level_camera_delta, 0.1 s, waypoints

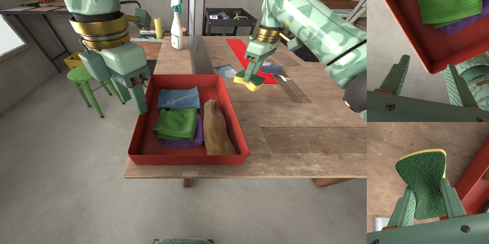R 252 251 435, 0 100 -1, -77 0 -64, 35. L -113 188 217, 0 100 1, 76 1 -65, 52. Base. Head 0 50. Camera 369, 0 77 64, 100 0 0

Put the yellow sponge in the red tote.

R448493515501536500498 L500501500 B500499500 E504501
